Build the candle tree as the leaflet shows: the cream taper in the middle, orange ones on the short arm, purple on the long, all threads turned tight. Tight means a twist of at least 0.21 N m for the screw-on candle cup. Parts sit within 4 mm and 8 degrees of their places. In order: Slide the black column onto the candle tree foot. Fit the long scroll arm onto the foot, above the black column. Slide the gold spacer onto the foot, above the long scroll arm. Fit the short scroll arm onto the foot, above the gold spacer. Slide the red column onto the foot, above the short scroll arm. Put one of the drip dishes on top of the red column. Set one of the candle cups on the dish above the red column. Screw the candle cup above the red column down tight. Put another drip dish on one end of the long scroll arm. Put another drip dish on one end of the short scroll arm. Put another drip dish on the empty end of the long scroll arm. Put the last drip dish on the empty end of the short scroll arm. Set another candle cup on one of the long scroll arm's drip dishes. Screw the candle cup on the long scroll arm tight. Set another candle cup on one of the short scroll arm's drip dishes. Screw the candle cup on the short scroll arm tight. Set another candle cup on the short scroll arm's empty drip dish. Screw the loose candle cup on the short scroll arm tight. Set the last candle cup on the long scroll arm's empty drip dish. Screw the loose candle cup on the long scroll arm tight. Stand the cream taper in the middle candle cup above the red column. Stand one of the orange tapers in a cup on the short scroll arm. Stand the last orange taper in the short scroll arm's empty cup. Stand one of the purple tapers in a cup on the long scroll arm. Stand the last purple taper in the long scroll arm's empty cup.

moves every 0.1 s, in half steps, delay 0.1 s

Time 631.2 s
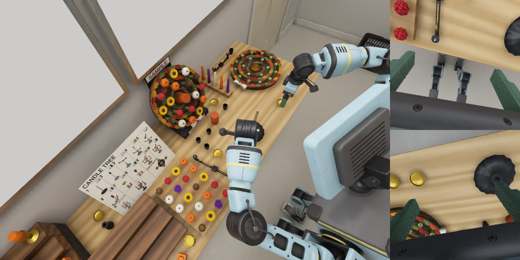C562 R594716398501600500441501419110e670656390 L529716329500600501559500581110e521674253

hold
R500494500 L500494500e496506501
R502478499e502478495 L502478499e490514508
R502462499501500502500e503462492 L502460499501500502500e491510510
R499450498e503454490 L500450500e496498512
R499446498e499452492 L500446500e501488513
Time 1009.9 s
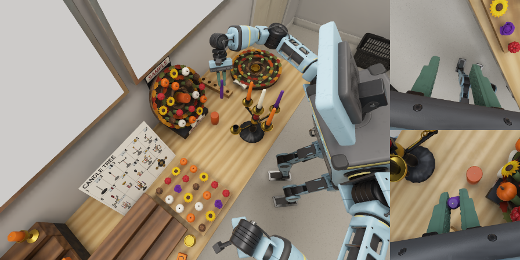C562 R514713421506587451401500488014e584682470 L519714245499600500487500599044e584680209

R514488460500454500500
R520484447500436500500
R524480439500424500500
R525480439500420500500e443482443
R524480439500420500500e448466439
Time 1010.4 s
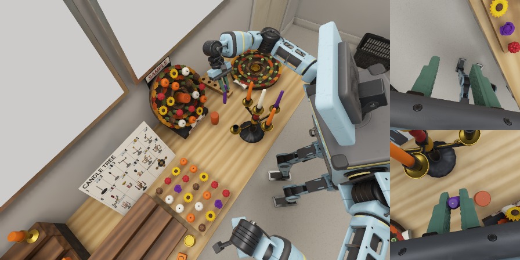C562 R519709408531587461422499437014e573680461 L519714245499600500487500599044e584680209

R524478439500422500500e457448433 Le500498500
R522478440500422500500e465432428
R519480443500424500500e473430425
R515482451500432500500e482442432
R513484461501444502500e489454444
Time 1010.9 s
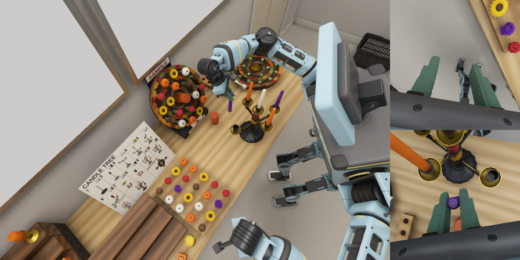C562 R525703392550586493485500401014e562666442 L519714245499600500487500599044e584680209

R509492473500462500500e493470460
R505494485500478500500e498482477
R502498495500490500500e500490489
Re502498499
hold
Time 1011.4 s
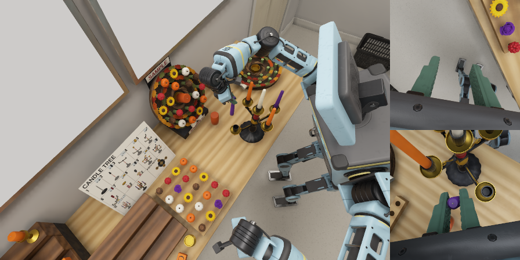C562 R527701387550587506512500401014e560658432 L519714245500600500487500599044e584680209

hold
R500502489
R503502475e501488485
R509504458498500501500e501478476
R514506443e497482469
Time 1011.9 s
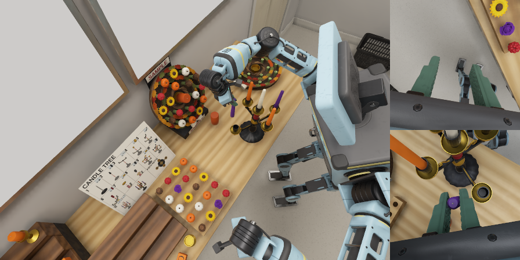C562 R528702383550587506511500401014e560657431 L519714245500600500487500599044e584680208

R514510443
R511510451
R507510467
R504508481
hold
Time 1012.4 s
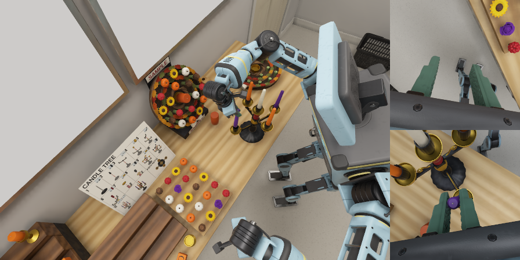C562 R531704371549587505511500401014e558655424 L519714245499600500487500599044e584680209

R502502499
hold
R500500500
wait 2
R500504500
R500506500
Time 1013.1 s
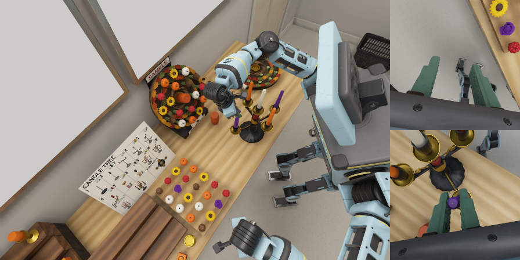C562 R531705370549587505511499401014e558656423 L519714245499600500487500599044e584680209

R500508500
R500510500
R500510500
R500510500
R500510500
